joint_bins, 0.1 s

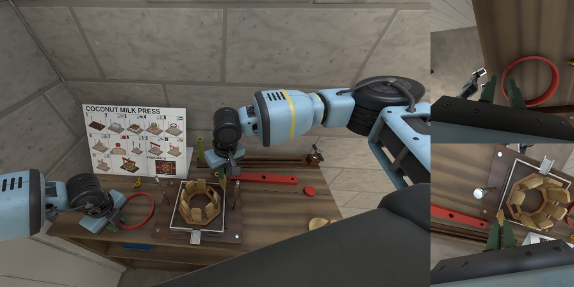R joints 109 34 -105 108 87 -76 -118, 441 -134 157, 1 1 -100, -20 98 1, 7. L joints 106 42 -122 106 -102 60 -62, 425 233 42, 0 2 -100, 77 -64 -2, 26. Torso joints 475. Base. Head -16 45. Camera 144 -22 618, 68 -19 -71, -27 -96 0

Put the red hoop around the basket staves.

126 123 127 126 125 129 121 0 128 128 128 128 128 128 128 59 128 128 128 128 128 128
